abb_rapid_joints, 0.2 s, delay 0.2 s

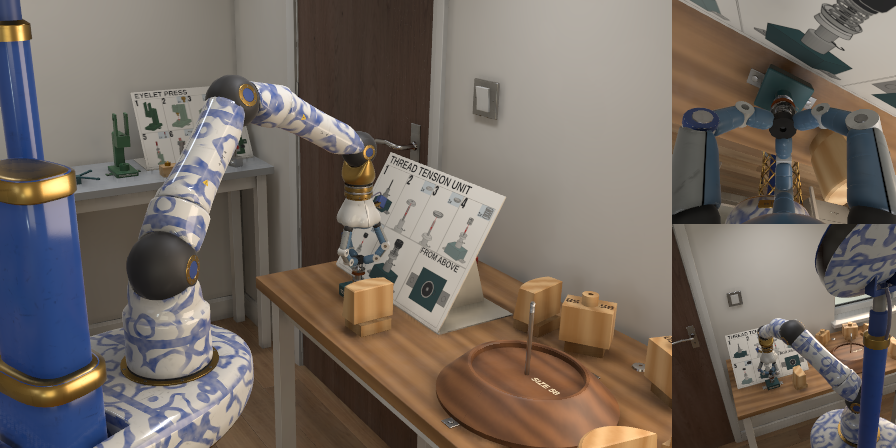R joints -21 45 -33 83 26 60 101, 598 -1 83, 0 0 -100, -47 -88 0, 20, tips 0 -20 131, 15 10 132, -15 8 132. Torso joints 487. Base. Camera -722 -926 719, 76 57 -32, 60 -80 0
MoveAbsJ [-20.9,44.5,-32.9,82.7,25.8,60.1,101.0], vmax, fine, tool0;
g_MoveTo 20.1;
Set_thumb [0.0,-19.9,131.3];
Set_index [14.7,9.7,132.0];
Set_middle [-14.5,8.1,131.5];
Set_torso [487.1];
Set_base [0.0,0.0,0.0];

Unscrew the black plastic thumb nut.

MoveAbsJ [-13.6,42.0,-20.9,82.6,16.3,58.2,55.8], vmax, fine, tool0;
g_MoveTo 5.3;
Set_thumb [0.0,-13.9,128.0];
Set_index [5.2,0.1,124.4];
Set_middle [-4.3,4.4,125.5];
Set_base [0.2,0.0,0.0];
